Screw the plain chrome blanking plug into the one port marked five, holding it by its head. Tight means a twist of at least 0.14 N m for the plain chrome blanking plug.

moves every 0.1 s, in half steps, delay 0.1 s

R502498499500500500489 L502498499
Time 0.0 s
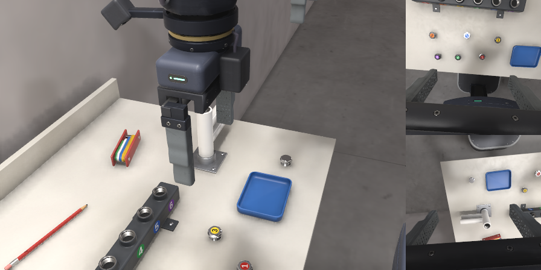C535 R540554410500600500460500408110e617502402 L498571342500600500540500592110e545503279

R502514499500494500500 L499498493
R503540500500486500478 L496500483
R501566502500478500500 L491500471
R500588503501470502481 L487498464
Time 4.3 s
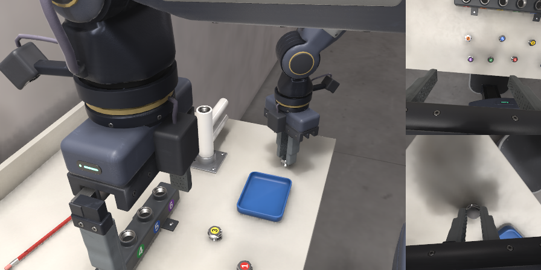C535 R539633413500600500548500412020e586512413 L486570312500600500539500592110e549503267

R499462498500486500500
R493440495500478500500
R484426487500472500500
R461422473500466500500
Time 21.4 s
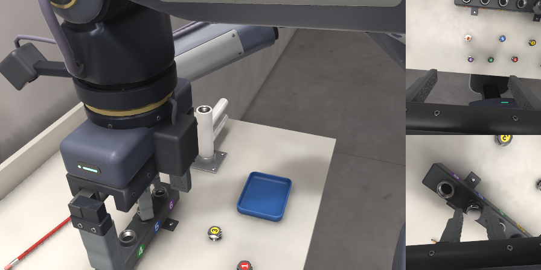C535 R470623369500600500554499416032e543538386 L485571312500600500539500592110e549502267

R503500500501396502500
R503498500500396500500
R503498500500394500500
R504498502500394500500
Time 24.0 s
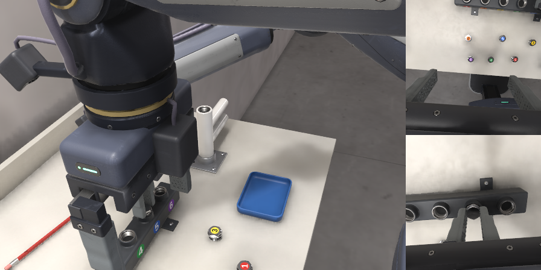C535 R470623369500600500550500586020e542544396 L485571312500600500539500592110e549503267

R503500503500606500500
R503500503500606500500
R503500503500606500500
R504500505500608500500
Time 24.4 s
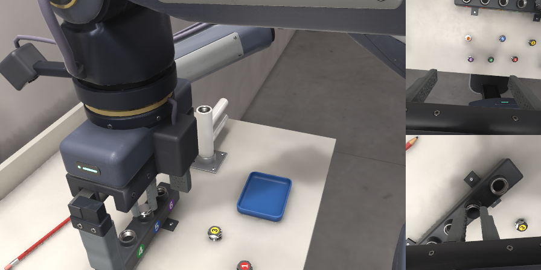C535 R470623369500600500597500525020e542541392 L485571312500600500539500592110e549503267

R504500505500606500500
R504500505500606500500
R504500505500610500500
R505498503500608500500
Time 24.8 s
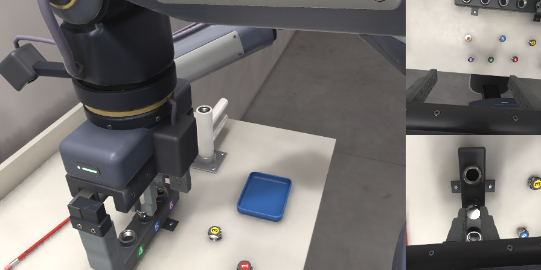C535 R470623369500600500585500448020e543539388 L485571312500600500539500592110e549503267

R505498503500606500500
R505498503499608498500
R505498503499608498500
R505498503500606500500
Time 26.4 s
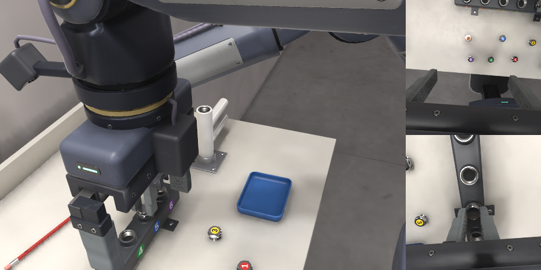C535 R470623369500600500417500556020e544536367 L486570312500600500539500592110e549503267

R503498500500534500500
hold
hold
hold
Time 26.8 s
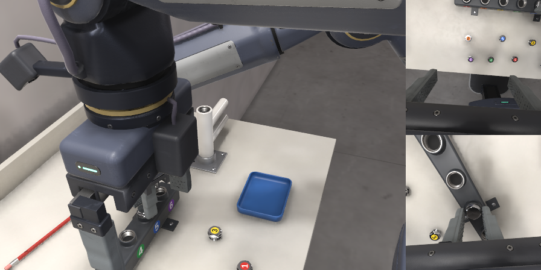C535 R470623369500600500431500573032e544536366 L485571312500600500539500592110e549503267

hold
R503498500500478500500
R503498500500452500500
R503498503500424500500
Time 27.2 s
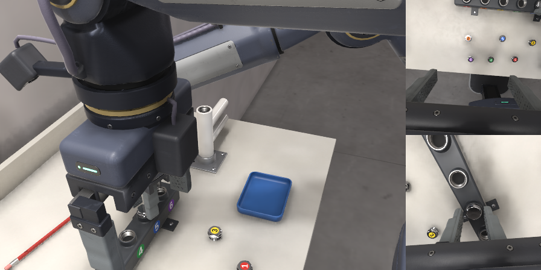C535 R470623369501600501420500559032e544536367 L485571312500600500539500592110e549503267

R503500503500404500500
R503500500498394501500
R503498500500394500500
R503498500500396500500
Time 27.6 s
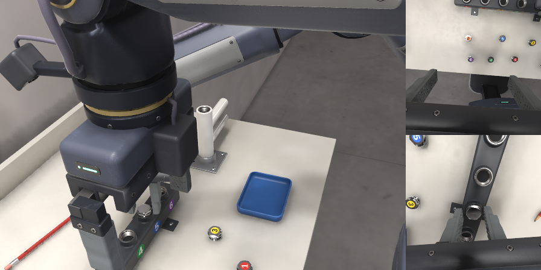C535 R471623369500600501401500487032e544535373 L485571312500600500539500592110e549503267

R501498502500394500500
R501498502500396500500
R503498500500396500500
R503498500500394500500
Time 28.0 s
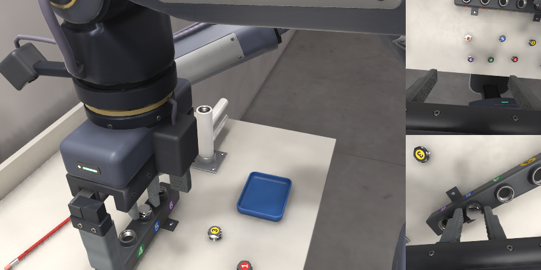C535 R470623369500600500441500419032e543536378 L485571312500600500539500592110e549503267

R503498500500394500500
R503498500500394500500
R503500500500394500500
R503500500500396500500
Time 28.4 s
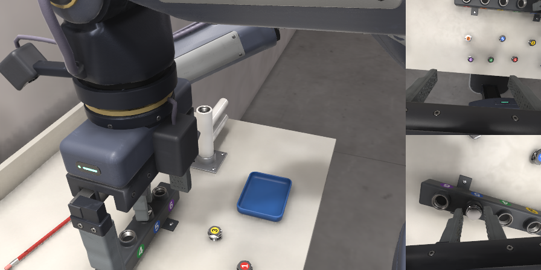C535 R470623369500600500517500401032e543537383 L485570312500600500539500592110e549503267

R503498500500394500500
R503498500500396500500
R503498500500394500500
R501500502500396500500
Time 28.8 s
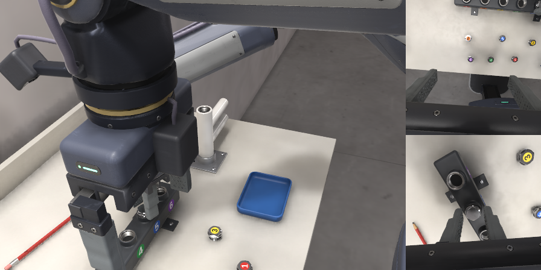C535 R470623369500600500583500444032e543539388 L485571312500600500539500592110e549503267

R501500502500396500500
R504498502500396500500
R503498500501394502500
R503498500501396502500
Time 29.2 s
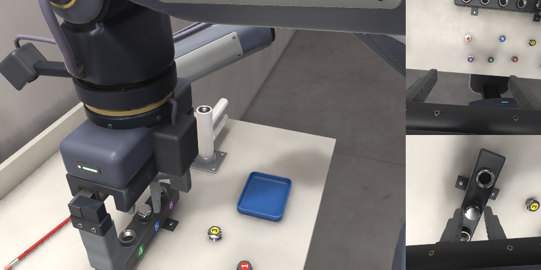C535 R470623369500600500598500521032e542541392 L485570312500600500539500592110e549503267

R503498500500394500500
R503498500500394500500
R501500502500400500500
R503500500500416500500
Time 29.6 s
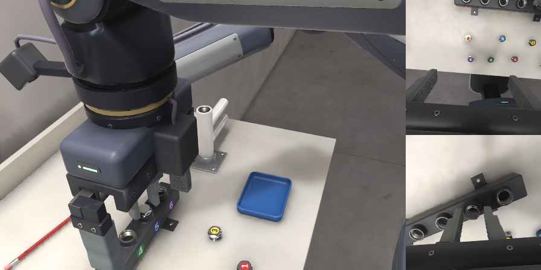C535 R470623369500600500553500585032e542544395 L485570312500600500539500592110e549503267

R503498500500442500500
R503498500500468500500
hold
hold
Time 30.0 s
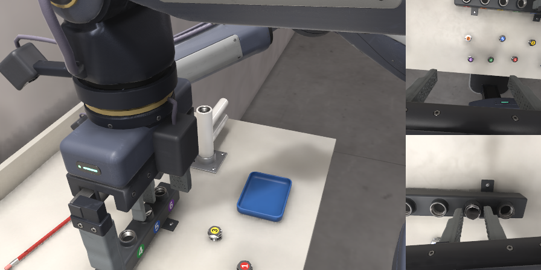C535 R470623369501600500527499596032e541545396 L485570312500600500539500592110e549503267

R503498500498502501468
hold
R503498500500500500500
hold
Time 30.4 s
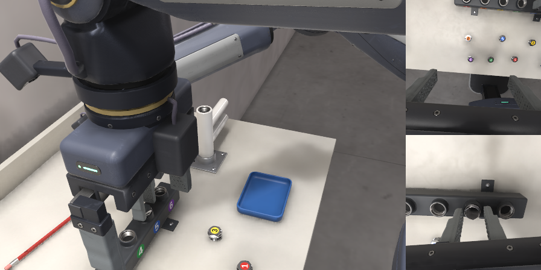C535 R471623369500600500528500596029e542545397 L486570312500600500539500592110e549503267

hold
hold
hold
hold
R503498503500522500500e497506503
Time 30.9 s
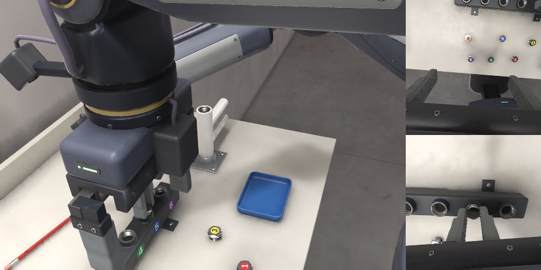C535 R470623369500600500528500596020e542545397 L485571312500600500539500592110e549503267

R503498503500548500500
R503500503500574500500
R503500503500596500500
R503500503500608500500
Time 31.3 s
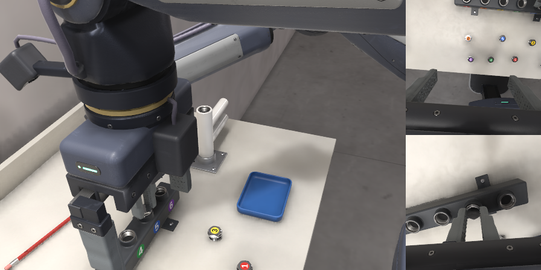C535 R470623369500600500572500570020e542543395 L485570312500600500539500592110e549503267

R503500503500610500500
R503500503500608500500
R504498505500606500500
R504498505500606500500
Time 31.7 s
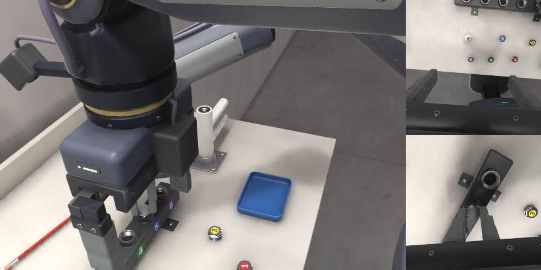C535 R470623369500600499600500496020e542541391 L485571312500600500539500592110e549503267

R504498505500608500500
R504498505500606500500
R505498503499608498500
R505498503499608498500
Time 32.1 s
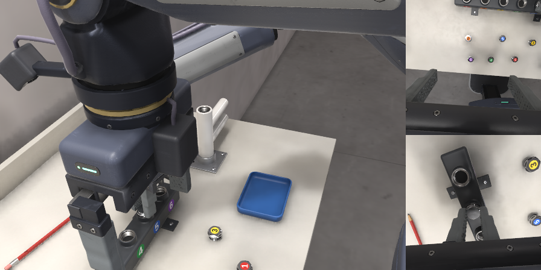C535 R470623369499600499566500425020e543538387 L485571312500600500539500592110e549503267

R505498503502608499500
R505498503500606497500
R505498503499604498500
R505498503500606500500
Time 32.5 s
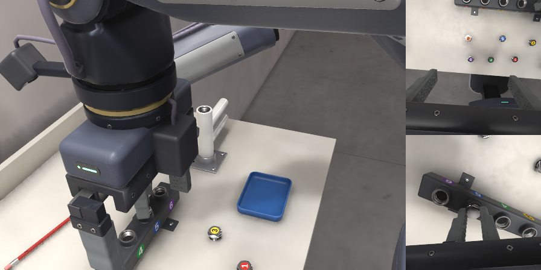C535 R470623369499600500492500400020e543537382 L485571312500600500539500592110e549503267

R507498502500608500500
R507498502499608498500
R506498500499608498500
R506498500499608498500
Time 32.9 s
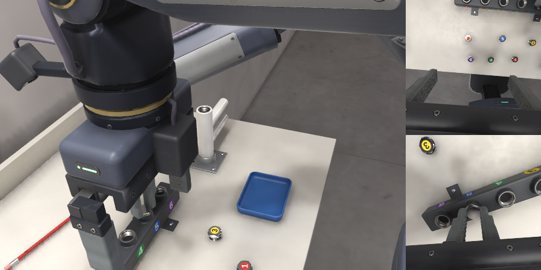C535 R470623369499600500422500438020e544536376 L485571312500600500539500592110e549503267

R506498500500606500500
R506498500500608500500
R506498500499604498500
R506498500499608498500
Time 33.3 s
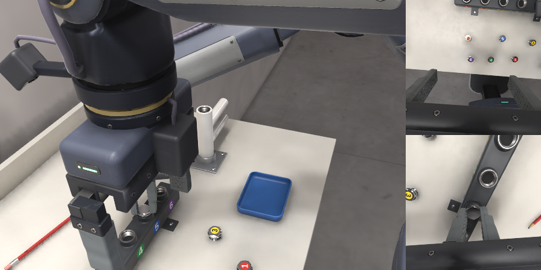C535 R470623369500600500401500513020e544536371 L485571312500600500539500592110e549503267

R503498500500602500500
R503498500500584500500
R503498500500560500512
R503498500500532500500
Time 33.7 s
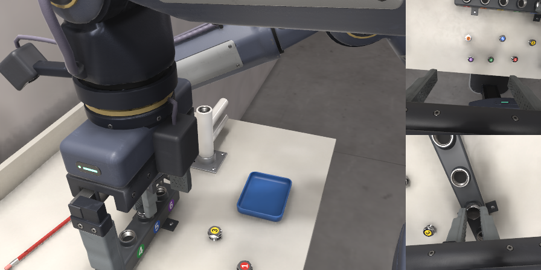C535 R470623369500600500428500569020e544536366 L485571312500600500539500592110e549503267

hold
hold
hold
hold
R503498500500476500500
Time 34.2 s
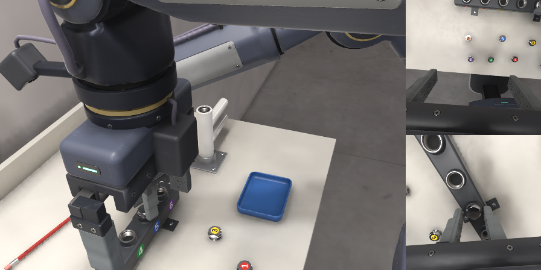C535 R470623369500600500431500572032e544536366 L485571312500600500539500592110e549503267

R503498500500452500500
R501498502500426500500
R503500503500406500500
R504498502500398500500
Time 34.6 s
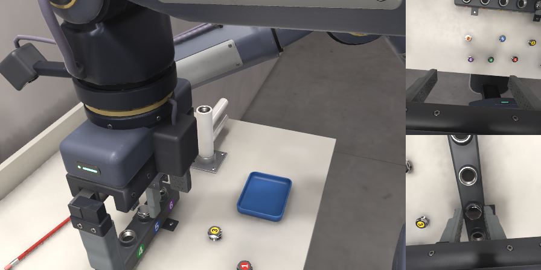C535 R470623369500600500404500527032e544536370 L485571312500600500539500592110e549503267

R503498500500396500500
R503498500500396500500
R501498502500394500500
R503498500500394500500
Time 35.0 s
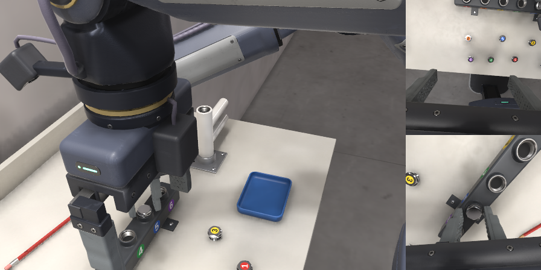C535 R470623369500600501414500450032e544536375 L485571312500600500539500592110e549503267

R503498500500394500500
R503500500500394500500
R501500502500394500500
R503498500500394500500
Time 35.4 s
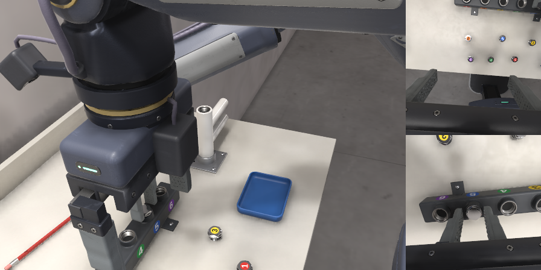C535 R470623369500600500478500403032e543536381 L485571312500600500539500592110e549503267

R503498500500396500500
R503498500500396500500
R503498500500396500500
R503498500500396500500
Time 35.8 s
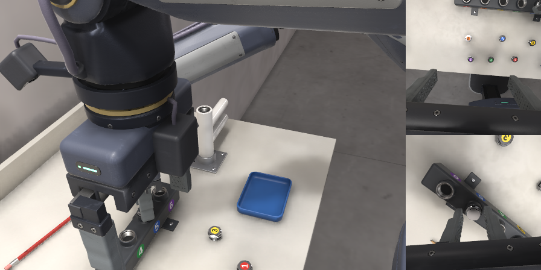C535 R470623369500600500554500416032e543538386 L485571312500600500539500592110e549503267

R503500500500394500500
R501500502500394500500
R501498502500394500500
R503498500500394500500
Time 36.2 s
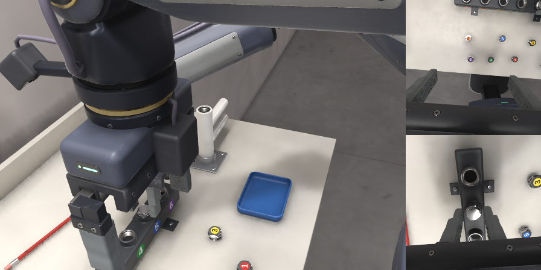C535 R470623369500600500598499481032e542540390 L485571312500600500539500592110e549503267

R503500500500396500500
R503500500501396502500
R503498500501396502500e497516524
R503498500500394500500
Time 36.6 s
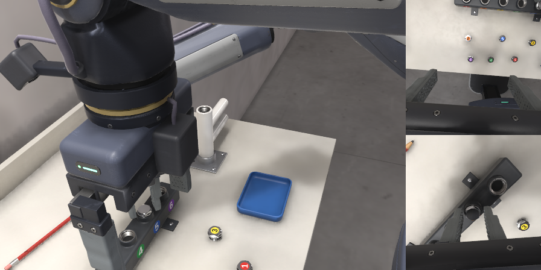C535 R470623369500600500582500558032e542543394 L485570312500600500539500592110e549503267

R501498502500400500500
R503498500500416500500
R503498500500438500500
R503500500500468500500
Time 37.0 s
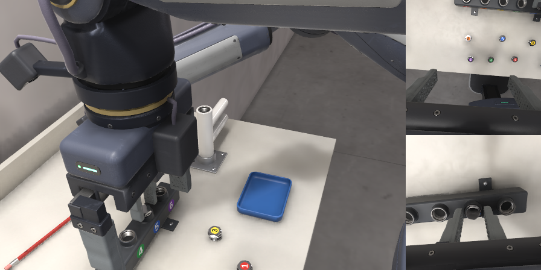C535 R470623369500600500532500595032e541545397 L485571312500600500539500592110e549503267

R501500502500492500500
R503498500
R503498500498500501468
hold
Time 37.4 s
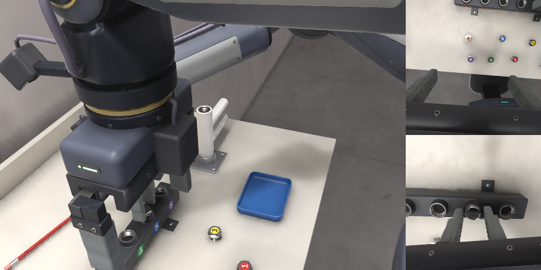C535 R470623369500600500528500596032e541546397 L485571312500600500539500592110e549503267

hold
hold
hold
hold
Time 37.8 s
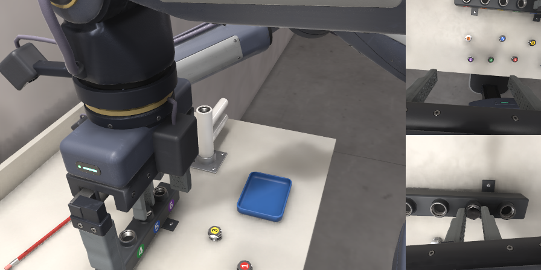C535 R470623369500600500528500596020e541545397 L485570312500600500539500592110e549503267

hold
hold
R503498503500526500500
R503498503500554500500
R503498503500576500500
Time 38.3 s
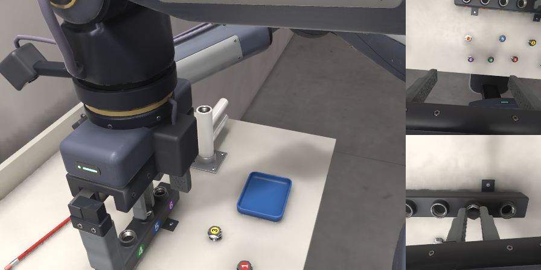C535 R470623369500600500540500591020e541545397 L485571312500600500539500592110e549503267

R503498503500592500500
R503498503500600500500
R503498503500600500500
R503498503502602499500
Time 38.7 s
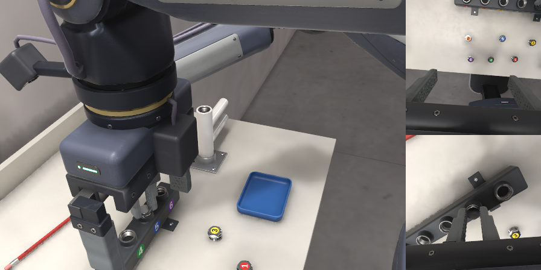C535 R470623369500600499589500545020e542542394 L485571312500600500539500592110e549503267

R503498503502602499500
R504498505500604500500
R504498505500600500500
R505498503502600499500
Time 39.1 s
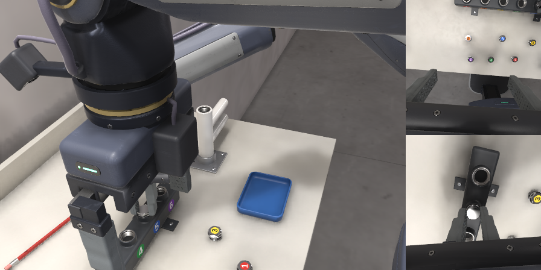C535 R470623369500600499596500471020e542540390 L485571312500600500539500592110e549503267

R505498503502604499500
R505498503500604500500
R505498503500602500500
R505498503499602498500
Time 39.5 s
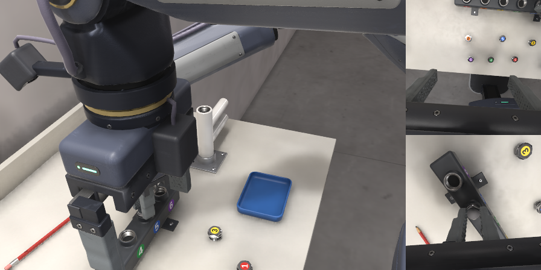C535 R470623369499600500548500412020e543537385 L485571312500600500539500592110e549503267

R505498503499600498500
R505498503500602497500
R505498503500602497500
R504498502500604500500
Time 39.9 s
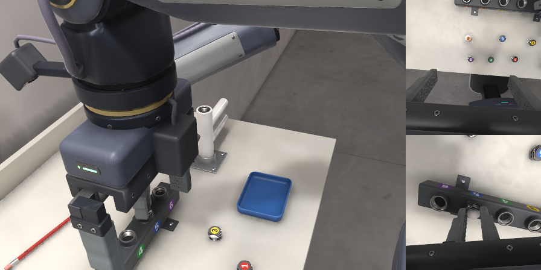C535 R470624369500600500475500403020e543536380 L485571312500600500539500592110e549503267

R504498502500604500500
R504498502500600500500
R504498502500600500500
R504498502500602500500
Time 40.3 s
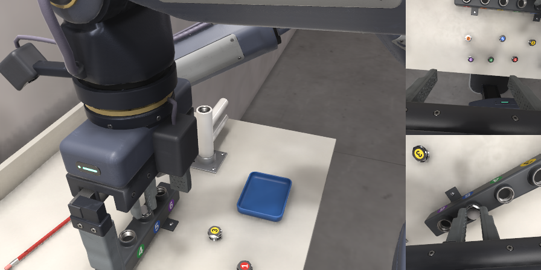C535 R470624369500600500415500448020e543536375 L485571312500600500539500592110e549503267

R504498502500600500500
R504498502500592500500
R504498502500582500500
R504498502500566500500
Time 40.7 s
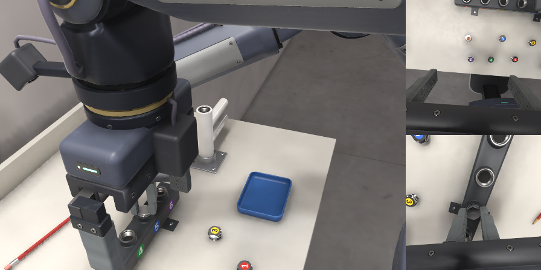C535 R470624369500600500402500517020e544536370 L485571312500600500539500592110e549503267

R504498502500554500500
R504498502500544500500
R503498500500538500500
R503498500500532500500
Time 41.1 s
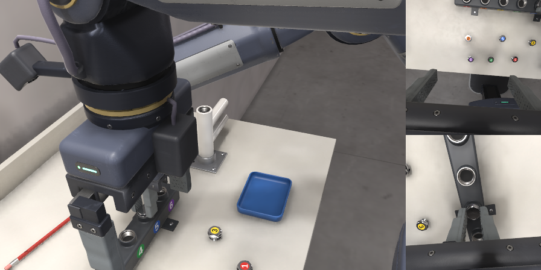C535 R470624369500600500416500554020e544536368 L485571312500600500539500592110e549503267

R503498500500528500500
R503498500500520500500
R504498502500512500500
R504498502500508500500
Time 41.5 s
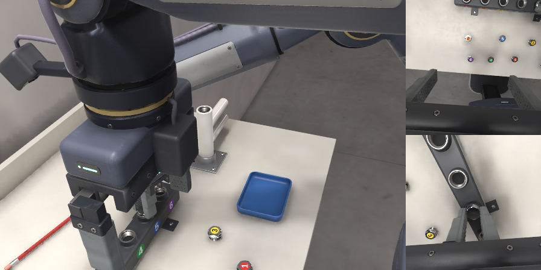C535 R470624369500600501427500568020e544536366 L485571312500600500539500592110e549503267

R504498502500506500500
R503498500500506500500
R503498500500508500500
hold
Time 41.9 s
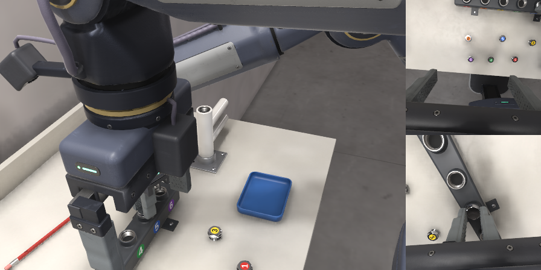C535 R470624369500600501430500571020e544536366 L485571312500600500539500592110e549503267

R503498500500500500500
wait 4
R503498500500500500514
hold
hold
hold
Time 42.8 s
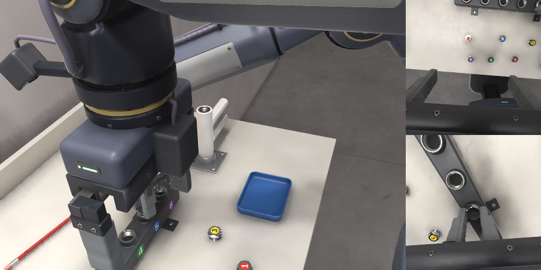C535 R470624369500600501430500572023e544536366 L485571312500600500539500592110e549503267

hold
hold
R501498502500500500521
R503486503
